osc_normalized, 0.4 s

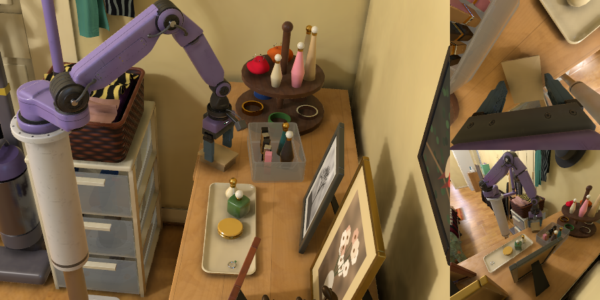R 453 137 46, 0 0 -100, -51 -86 0, 79. Camera 575 -1202 1062, -6 80 -60, 100 9 2

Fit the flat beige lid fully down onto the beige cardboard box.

[-0.001, -0.001, 0.042, 0.000, 0.000, 0.000, -0.68]
